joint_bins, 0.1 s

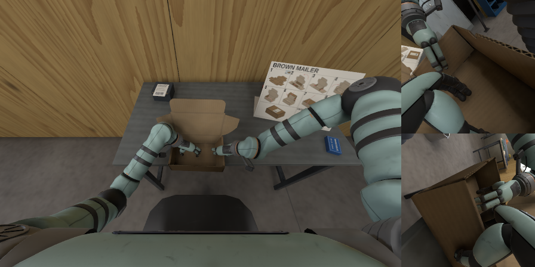R joints 85 47 -127 115 -13 -31 82, 381 -97 836, 42 -1 -91, 4 100 1, 19, tips 11 25 103, 18 57 104, 3 56 103. L joints 20 13 -23 95 82 -102 -28, 377 52 814, 0 -1 -100, 4 100 -1, 60, tips 12 -2 104, 18 -75 105, 3 -75 105. Torso joints 309. Base. Head 0 53. Camera 93 -1 1427, 56 0 -83, 0 -100 0

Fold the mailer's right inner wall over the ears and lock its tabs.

132 126 125 125 132 137 127 13 127 130 127 128 127 128 128 128 128 128 128 128 128 128 128 128 185 128 128 128 128 128 128 128 128 128 128 128 128 128 128 128
